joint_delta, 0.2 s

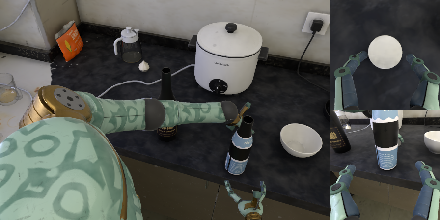R joints 18 20 -38 91 92 -29 20, 413 41 101, 46 87 -17, 88 -47 0, 79, tips 0 -45 96, 0 45 97. L joints 51 23 -47 42 28 -39 121, 587 253 29, 64 11 -76, 17 -99 0, 51, tips 0 34 97, 0 -28 98. Torso joints 435. Camera 64 -225 763, 30 64 -71, 90 -43 -1

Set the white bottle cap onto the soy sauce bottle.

R500500500500500500500501t500500500i500501500 L515478500440513529474506t500501500i500495499
